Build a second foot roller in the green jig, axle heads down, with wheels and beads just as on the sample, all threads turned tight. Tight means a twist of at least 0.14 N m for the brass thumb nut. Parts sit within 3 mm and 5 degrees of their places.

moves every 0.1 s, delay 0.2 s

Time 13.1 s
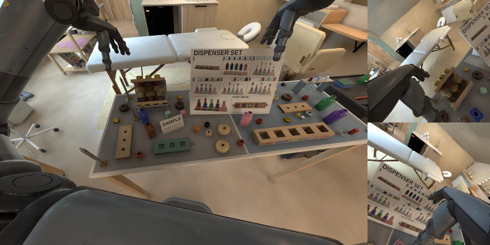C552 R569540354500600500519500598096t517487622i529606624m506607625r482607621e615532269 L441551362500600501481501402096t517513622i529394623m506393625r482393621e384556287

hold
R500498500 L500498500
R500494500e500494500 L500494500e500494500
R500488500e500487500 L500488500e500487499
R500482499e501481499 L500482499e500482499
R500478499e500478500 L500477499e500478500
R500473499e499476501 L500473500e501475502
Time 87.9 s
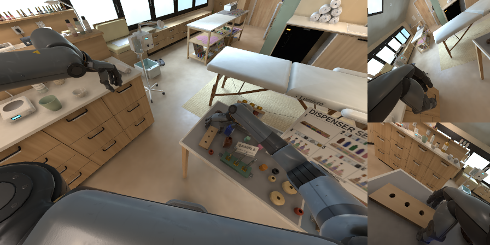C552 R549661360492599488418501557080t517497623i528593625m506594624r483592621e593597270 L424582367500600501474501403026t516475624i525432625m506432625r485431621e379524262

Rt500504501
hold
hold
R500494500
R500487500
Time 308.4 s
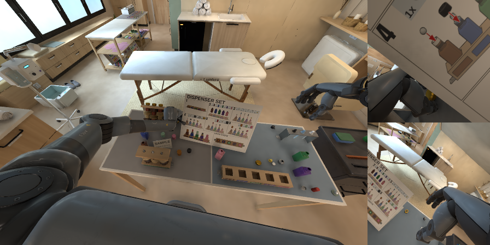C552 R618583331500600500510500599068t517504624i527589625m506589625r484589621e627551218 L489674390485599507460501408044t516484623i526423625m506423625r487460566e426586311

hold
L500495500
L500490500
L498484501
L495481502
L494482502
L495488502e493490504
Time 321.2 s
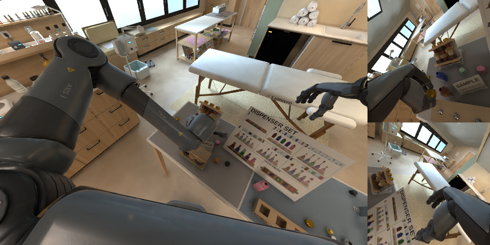C552 R618583331500600500511500599068t517504624i527589625m506589625r484589621e627551218 L514626328484599500502501400021t516473623i525436625m506435625r486457557e443538324

L512505468499493500500e527512500
L506514484499496500500e518512499
L502512494e508507500
hold
hold
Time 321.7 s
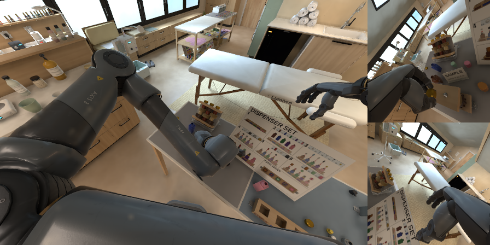C552 R618583331500600500510500599068t517504624i527589625m506589625r484589621e627551218 L520629313484599498514500401021t516473623i525436625m506435625r486457557e456544324

hold
hold
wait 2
L502502500
L506504500
L509508500
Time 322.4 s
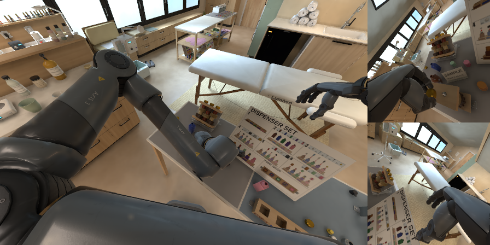C552 R618583331500600500510500599068t517504624i527589625m506589625r484589621e627551218 L520629313484599498514500401021t516473623i525436625m506435625r486457557e456544324

L511510501
L507509501
L502506500
hold
hold
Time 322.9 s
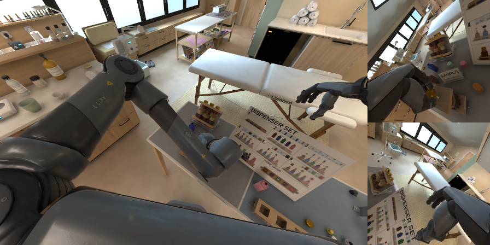C552 R618583331500600500510500599068t517504624i527589625m506589625r484589621e626551218 L524633313484599498514500401021t516473623i525436625m506435625r486457557e460548324

hold
L500500500
hold
hold
hold
L500501500
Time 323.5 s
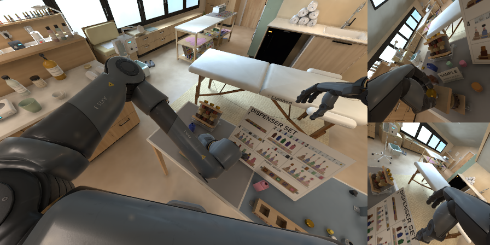C552 R618583331500600500510500599068t517504624i527589625m506589625r484589621e627551218 L524634313484599498514500401021t516473623i525436625m506435625r486457557e460548324

L500502500
L500504500
L500504500
L500504500
L500504500i500507498
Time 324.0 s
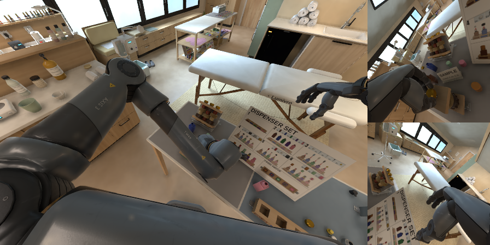C552 R618583331500600500510500599068t517504624i527589625m506589625r484589621e627551218 L524635313484599498514500401021t516473623i525436625m506435625r486457557e460549324

L500503499
L500501499
hold
hold
L500501499500522500500e493486502
L500501498500544500500
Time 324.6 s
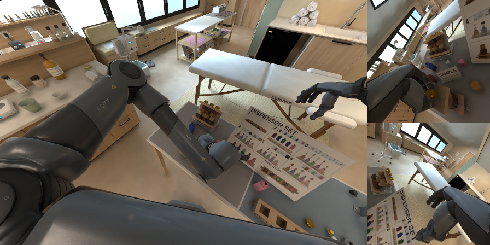C552 R618583331500600500510500599068t517504624i527589625m506589625r484589621e627551218 L524637313484599498514500401021t516473623i525436625m506435625r486457557e461550324

L498500497500552500500e474471502
L497500497499550500500t501491498i500505498m500505498
L498500498499532499500t500497499i500502499m500502499e479484499
L499501499500512499500t500501500i500499500m500499500
L500500499500503500500t500501500i500499500
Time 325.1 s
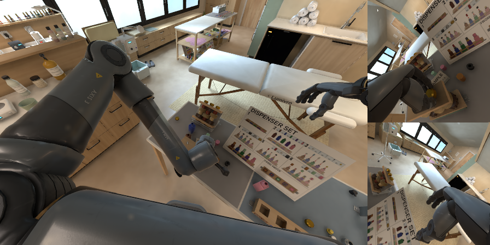C552 R618583331500600500510500599068t517504624i527589625m506589625r484589621e627551218 L524637312487599510439501421021t517473623i525436625m506435625r486457557e450537324

L501500499499501500500t500502500i500498500m500498500
L500500500500501500500t500502500i500498500m500497500
L499500500500501500500t500506500i501493500m500494500r500501502
Lt500507500i501491500m500490500r500501505
Lt500505500r500503506
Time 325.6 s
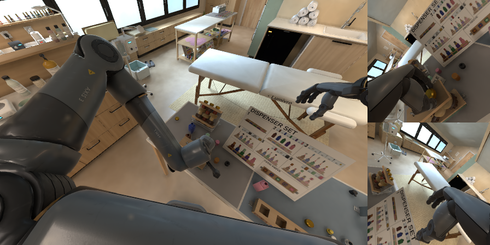C552 R618583331500600500510500599068t517504624i527589625m506589625r484589621e627551218 L524637312488599511436500423029t516477623i525432625m506431625r486457557e449537324

Lm500497500r500502506
Lr500501505
Lr500500504
hold
hold
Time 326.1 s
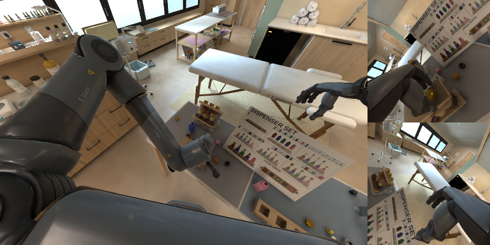C552 R618583331500600500510500599068t517504624i527589625m506589625r484589621e627551218 L524637312488599511436500423041t516482623i526425625m506425625r487460565e449537324

L500500501499496498500
L500500502497488496500
L499500503495473491500e496516501
L498500503495458487500
L498500502497452491500e510530501
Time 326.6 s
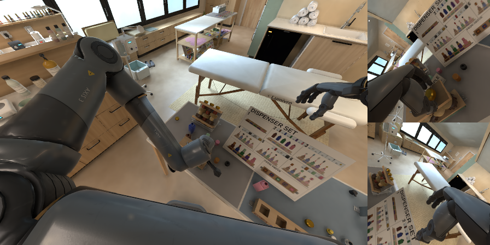C552 R618583331500600500510500599068t517504624i527589625m506589625r484589621e627551218 L524637313491599506447500415041t516482623i526425625m506425625r487460566e447540325

L499500501499455497500
L500500499501472500500
hold
hold
L499500500500500500500
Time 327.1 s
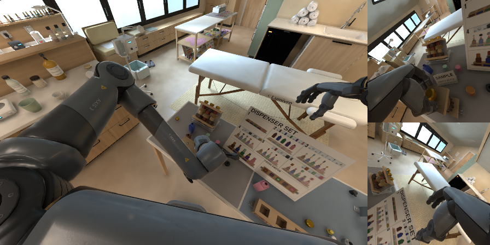C552 R618583331500600500510500599068t517504624i527589625m506589625r484589621e626551218 L523637313502600500514500401041t516482623i526425625m506425625r487460566e452552324

hold
hold
hold
hold
hold
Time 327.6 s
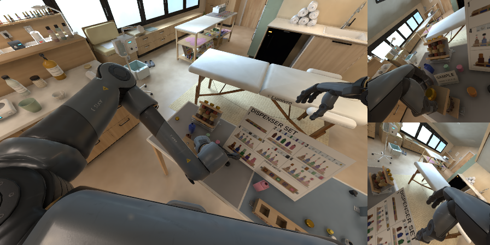C552 R618583331500600500510500599068t517504624i527589625m506589625r484589621e627551218 L524637313501600500514500401041t516482623i526425625m506425625r487460566e452552324

L500499500500501500500t500495500i499506500m500506500
Lt500489500i499512500m500512500
L500500501500501500500t500488500i499513500m500513500
L500500500500501500500t500490500i499506500m500506500
L500500500500502500500t501500499m500501499
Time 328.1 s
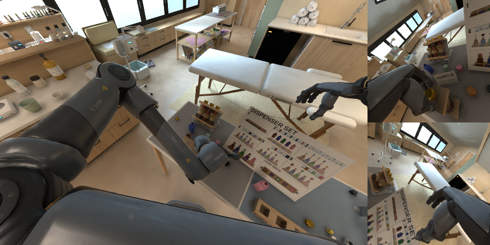C552 R618583331500600500510500599068t517504624i527589625m506589625r484589621e627551218 L524637313501600500513500401026t516475624i525432625m506433625r487460566e452552324

Lt501494498i500503499m500503498r500500499
L499500500500501500500t501490497i500506498m500506497r500500497
L500500500500505500500t501487497
L500500500500523500500t501489498i500506498m500507498r500500497e489482501
L500500500500542500500t501491498i500505499m500505499r500500497
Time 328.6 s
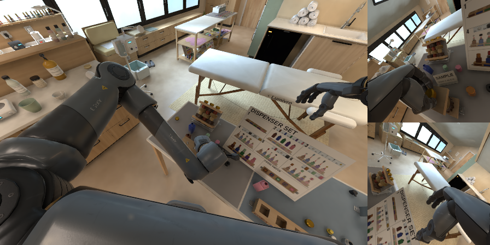C552 R618583331500600500510500599068t517504624i527589625m506589625r484589621e627551218 L524637313501600500508500400022t517474623i525436625m506435624r487460564e451551324

L499499499500550500500t500491498r500500497e469471498
L499499499500552499500t500489497m500506498r500500497
L499500499499552499500t500488497i500506498r500500497e467475494
L499500500500553500500t500487497i500507498m500507497
L499500499500553500500r500499498
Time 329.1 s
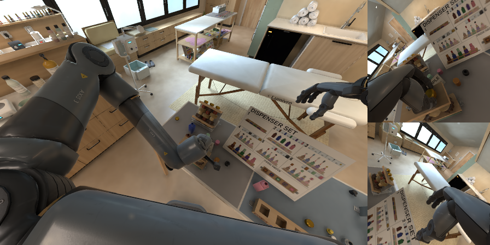C552 R618583331500600500510500599068t517504624i527589625m506589625r484589621e627551218 L524637313501600500434501425021t517473623i525436625m506435625r487460560e437537323

L499500499499552499500
L499500500499552499500r500499499
L499500501499553500500
L499500501499553500500r500499499e524498504
L500500501499552500500
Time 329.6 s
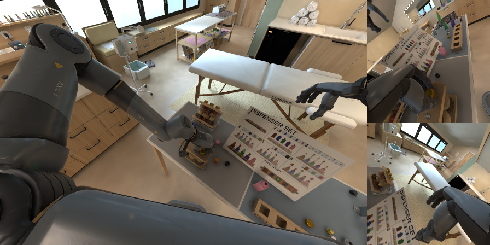C552 R618583331500600500510500599068t517504624i527589625m506589625r484589621e627551218 L524637313501600500401501514021t517473623i525436625m506436625r487459558e436530322

L500500501500552500500
L500500501500552500500
L500500500500552501500
L500500500500549501500t500490498i500505499m500505499r500499500
L501500500499531501500t500497499i500502499m500502499r500499500
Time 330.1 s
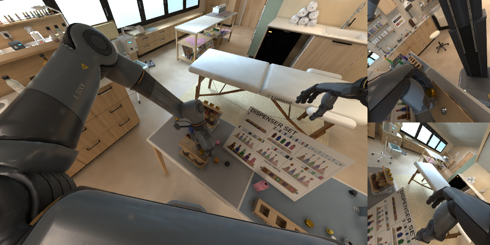C552 R618583331500600500511500599068t517504624i527589625m506589625r484589621e627551218 L523637313501600500458500591021t517473623i525436625m506436625r487458557e454533323

L501500500499512501500t500501500i500499500m500499500r500501500
L500500500500503500500t500501500i500499500r500501500
L499500500t500501500i500498500m500498500
L499500500500501500500t500502500i500498500m500497500
L500500500500502500500t500506500i501493500m500493500r500500502
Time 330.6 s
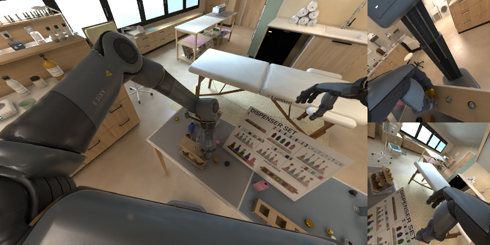C552 R618583331500600500510500599068t517504624i527589625m506589625r484589621e627551218 L523637313500600500495500600025t517475623i525434625m506434625r487458557e461535323

Lt500508500i501491500m500491500r500501505
Lt500505500m500493500r500502506
Lt500502500m500497500r500501506
Lr500500505
hold
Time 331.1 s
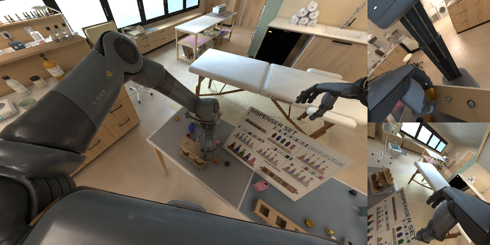C552 R618583331500600500510500599068t517504624i527589625m506589625r484589621e627551218 L523638313500600500497500600041t517482623i526425625m506425625r487460563e461535323

Lr500500502
hold
hold
L500500500500495500500
L500500500500487500500
L499500500500472500500
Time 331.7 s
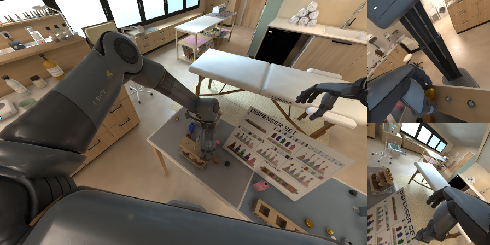C552 R618583331500600500510500599068t517504624i527589625m506589625r484589621e627551218 L523638313500600500494500600041t517482623i526425625m506425625r487460566e461535323

L499500499500457500500
L499500499500449500500
L499499499500448499500
L500499499500448499500
L501499499500448500500
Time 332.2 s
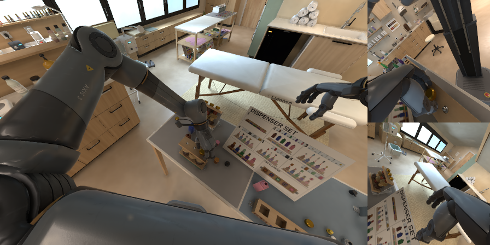C552 R618583331500600500510500599068t517504624i527589625m506589625r484589621e627551218 L523638313499600500432500574041t517482623i526425625m506425625r487460566e443532323

L502500499500448500500
L502500500501448499500
L501499500501448500500
L500499500501448500500
L500500500501448500500
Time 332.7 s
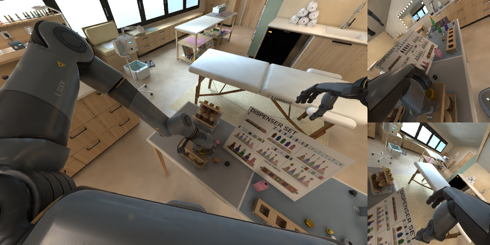C552 R618583331500600500510500599068t517504624i527589625m506589625r484589621e627551218 L524637313501600499403500475041t517482623i526425625m506425625r487460566e433532322

L500500500501448500500e519523507
L500500500501448500500e529523507
L501500500501448501500
L501500500500449501500e536529503
L500500500501452501500
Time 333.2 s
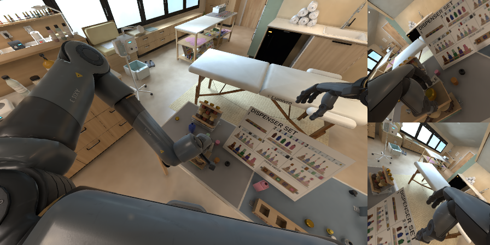C552 R618583331500600500510500599068t517504624i527589625m506589625r484589621e627551218 L524637313502600499468500405041t517482623i526425625m506425625r487460566e444545325

L500500500501470501500
hold
hold
L500500499500500500500
hold
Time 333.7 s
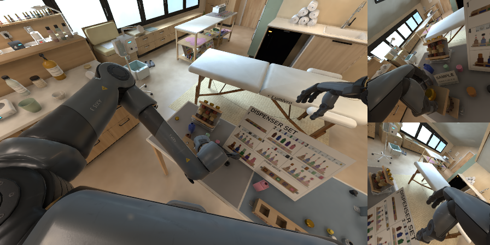C552 R618583331500600500510500599068t517504624i527589625m506589625r484589621e627551218 L524637313501600500513500401041t517482623i526425625m506425625r487460566e452552324

hold
hold
hold
L499499501t500497500i500503500m500503500
L499499501500501500500t500492500i499509500m500509500
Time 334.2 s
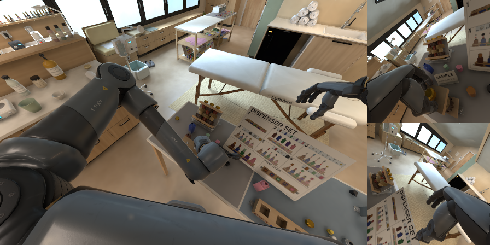C552 R618583331500600500510500599068t517504624i527589625m506589625r484589621e627551218 L524637313501600500513500401041t517482623i526425625m506425625r487460566e452552324

Lt500488500i499512500m500513500
L500500500500501500500t500489500i499511500
L501500500500502500500t500498500
Lt500498499i500501499m500502499
L500501500500501500500t501492497i500503498m500503497r500500498
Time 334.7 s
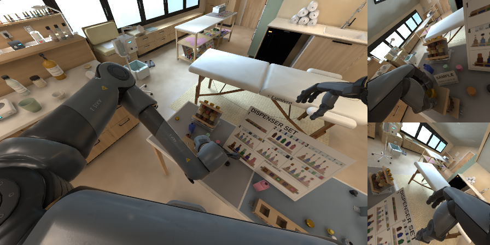C552 R618583331500600500510500599068t517504624i527589625m506589625r484589621e627551218 L524637314501600500511500401023t517475624i525436625m506435626r487460566e451552325

L499500500500505500500t501486496i500504498m500505497r500500497
L500500500500523500500i500505499e489483501
L500500499500542500500i499506498m500507498r500500497
L499499499500550499500r500500497e468470498
L499499499500552499500
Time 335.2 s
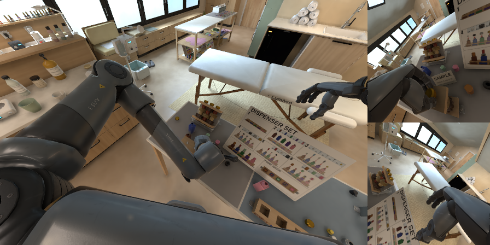C552 R618583331500600500510500599068t517504624i527589625m506589625r484589621e626551218 L524637314501600500486500401021t517473623i525435625m506435624r487460564e446546325

L499500499500553500500r500500497e469475494
L499500500500553500500
L499500499499552499500e483480494
L499499500499552499500r500499498
L499500501499553500500
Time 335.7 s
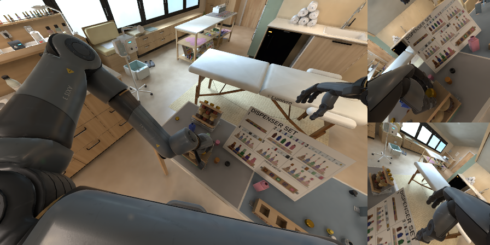C552 R618583331500600500510500599068t517504624i527589625m506589625r484589621e627551218 L524637313500600500410501456021t517473623i525436624m506436625r487460559e433533322

L499500501499552500500
L499500500499552500500r500499499
L500500500500552500500
L500500501500552500500
L500500501499553500500
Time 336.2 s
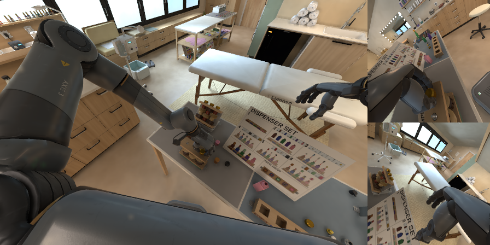C552 R618583331500600500510500599068t517504624i527589625m506589625r484589621e627551218 L523638313500600500414500551021t517473623i525436624m506436625r487458557e442530323

L500500501499552501500
L500500501500549501500t500491498i500504499m500505498r500499499
L500500500500531501500t500497500i500501500m500502500r500500499
L500500500500511500500t500501500i500499500m500499500r500501500
L500500500500503500500t500501500i500499500r500501501
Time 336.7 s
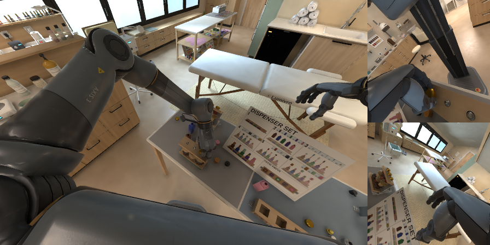C552 R618583331500600500511500599068t517504624i527589625m506589625r484589621e627551218 L523638313500600500490500599021t517473623i525436624m506436625r486457557e460534323

L499500500t500502500i500498500m500498500
L500500500500501500500t500502500i500498500m500497500
Lt500506500i501494500m500492500r500500501
L501500500500496500500t500506500i501492500m500490499r500501505
L500500499500488500500m500493499r500502506
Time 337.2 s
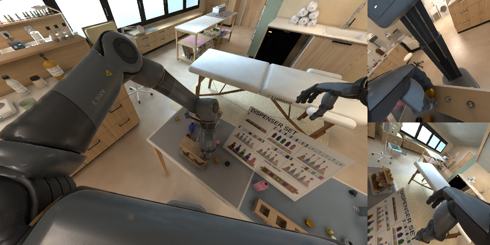C552 R618583331500600500510500599068t517504624i527589625m506589625r484589621e627551218 L523638313500600500496500600029t517477623i525432624m506431625r487458558e461535323

L499500499500472500500m500497500r500501506
L499500499500457500500t499501500r500500505
L499499499500450500500
L499499499500448499500m500501500
L500499499500448499500
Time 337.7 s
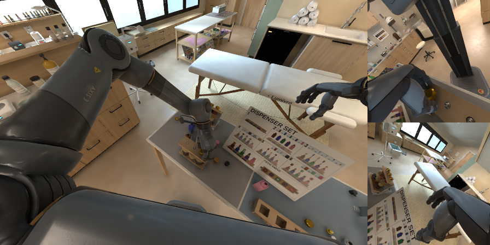C552 R618583331500600500510500599068t517504624i527589625m506589625r484589621e627551218 L523638313499600500441499580040t517482623i526425624m506424625r487460566e448532323

L502499499500447499500
L502499500500448500500
L501500500500448500500
L501500500501448499500
L500500500501448500500
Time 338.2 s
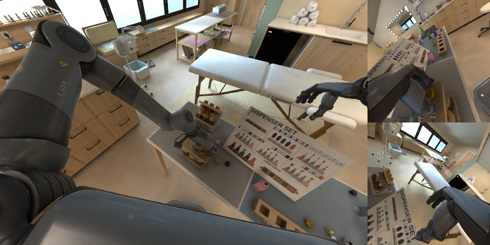C552 R618583331500600500510500599068t517504624i527589625m506589625r484589621e627551218 L524637313500600499400500494040t516482623i526425624m506425625r487459566e434530322

L500499500501448500500
L500500500501448500500e520521507
L501500500501449500500
L501500500501449501500e533526506
L500500500500448501500
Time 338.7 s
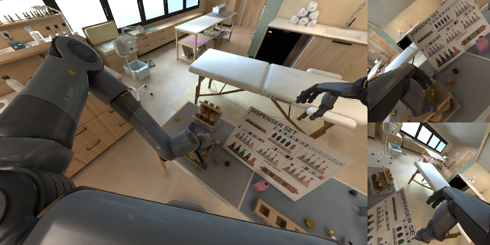C552 R618583331500600500510500599068t517504624i527589625m506589625r484589621e627551218 L524637314502600499442500419040t516482623i526425624m506425625r487459566e440541324

L500500500501451501500e532528500
L500500499501470501500
hold
hold
L500500500500500500500
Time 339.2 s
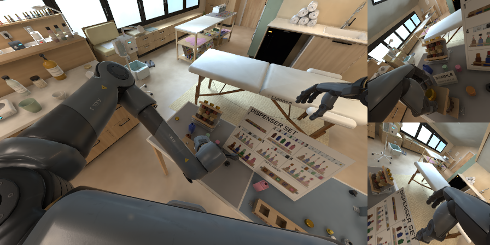C552 R618583331500600500510500599068t517504624i527589625m506589625r484589621e626551218 L523637313501600500513500401040t516482623i526425624m506425625r487459566e452552324

L500500500
hold
hold
Lt500495500i500505500m500506500
L499500500500501500500t500489500i499511500m500511500
